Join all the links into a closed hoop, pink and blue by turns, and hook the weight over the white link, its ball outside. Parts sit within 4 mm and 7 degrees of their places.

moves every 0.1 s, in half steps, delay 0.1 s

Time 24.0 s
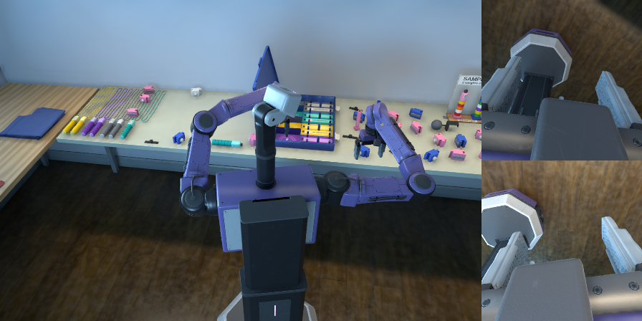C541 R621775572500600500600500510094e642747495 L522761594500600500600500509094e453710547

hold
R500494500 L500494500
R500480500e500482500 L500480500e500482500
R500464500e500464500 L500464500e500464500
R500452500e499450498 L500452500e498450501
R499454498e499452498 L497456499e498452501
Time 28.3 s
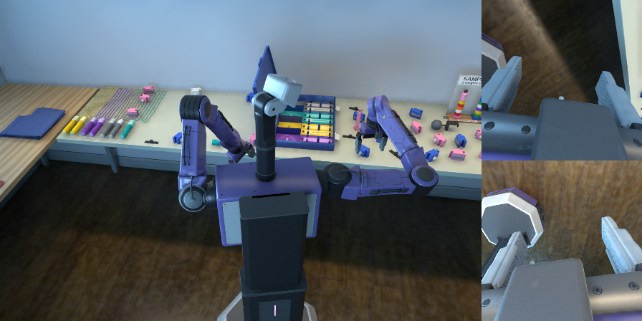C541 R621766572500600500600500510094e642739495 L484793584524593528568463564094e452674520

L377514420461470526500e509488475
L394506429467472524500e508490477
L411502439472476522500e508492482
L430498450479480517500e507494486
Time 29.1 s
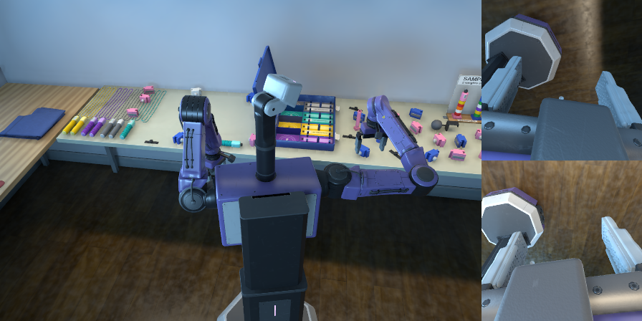C541 R621766572500600500600500510094e642739495 L455795564501600500552499585094e453672515

hold
hold
hold
B503500495
B508500487
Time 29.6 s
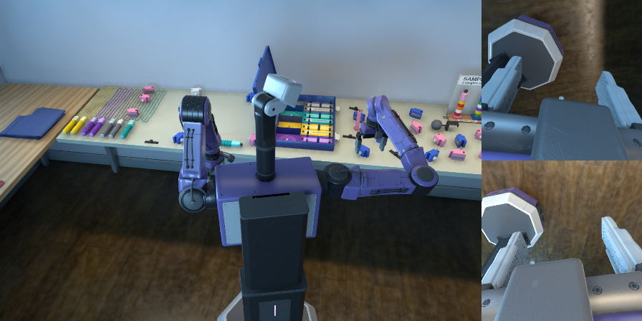C541 R621766572500600500600500510094e642739495 L455795564500600500552500585094e453672516

B514500476
R503502503 L501502504 B519499467
R503502501 B524499459
B528499452
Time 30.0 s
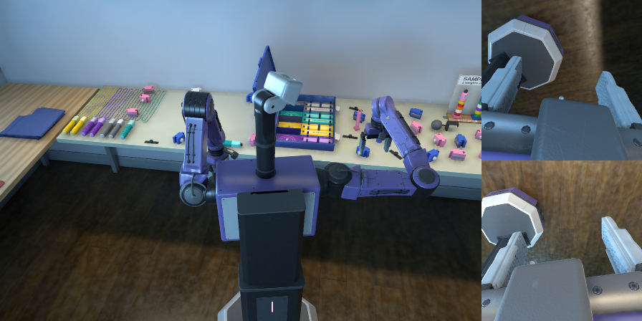C541 R628766569500600500600500502094e643739490 L462795574500600500559500581094e457672528

L503500501 B532498445
R500500500 B537498437
B540497432
B543497428
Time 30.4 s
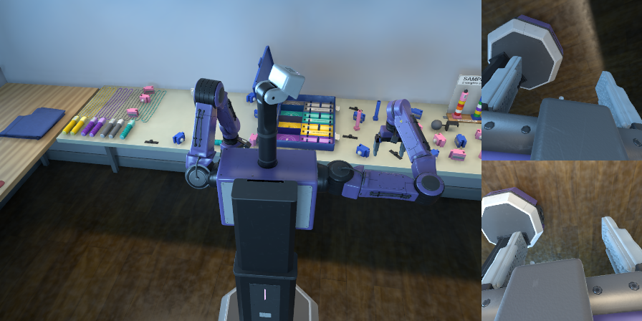C541 R642766562500600500599500485094e644739481 L480795595500600500571500570094e468672552

R502500499 B545497423
B548496421
B549496417
B549496416
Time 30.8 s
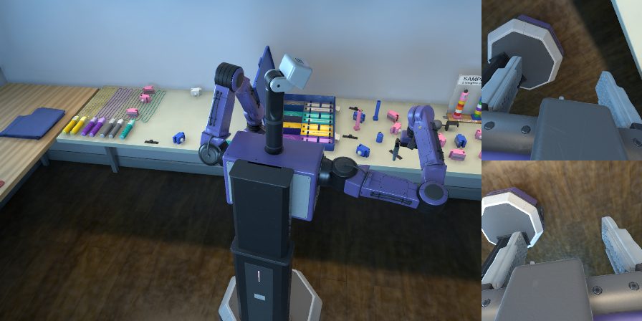C541 R660766548500600500593500463094e642739469 L509795618500600500586500552094e488672579

R502502499 B549496417
B549496417
B548496420
B546496423
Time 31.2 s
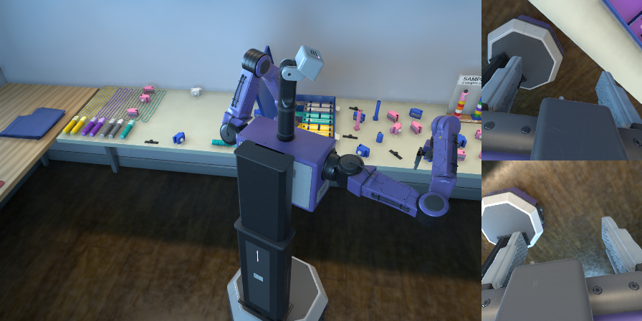C541 R674766530500600500581500441094e638739457 L545795635500600500596500529094e515672602

B544496427
B541497432
B537497438
B533497444
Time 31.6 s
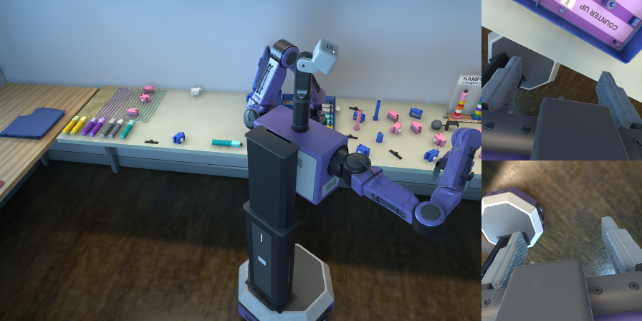C541 R683767512500600500566500425094e632739449 L580795642500600500600500508094e542672616

R498498501 B529498451
B525498460
B520498468
B515499475
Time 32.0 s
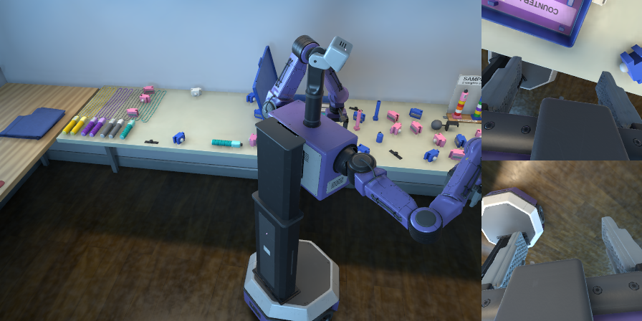C541 R686767499500600500555500416094e628739444 L603795642500600500600500494094e560672621

R498498501 B509499485
R499498503 L494498500 B504499492
B500499491
L496500501 B499499482
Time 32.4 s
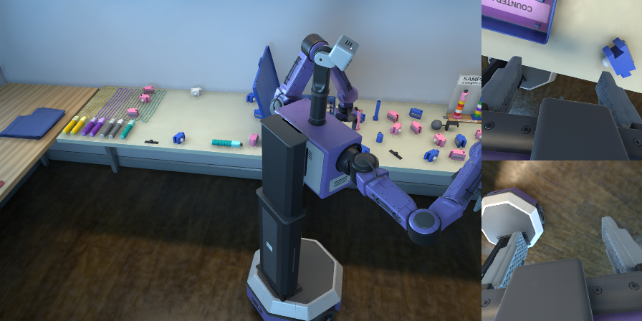C541 R687766496500600500552500415094e627739444 L608795642500600500600500490094e563672622

R499500498 L500500500 B500499468
B500499456
R500502496 L503500497 B500499447
B500499439
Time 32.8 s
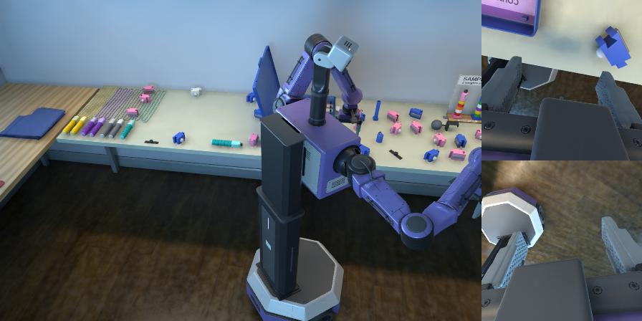C541 R681767483500600500544500410094e614739435 L617795636500600500598500481094e571672620

B500499432
R497498499 B500499427
L502500499 B499499422
R499500498 B499499420
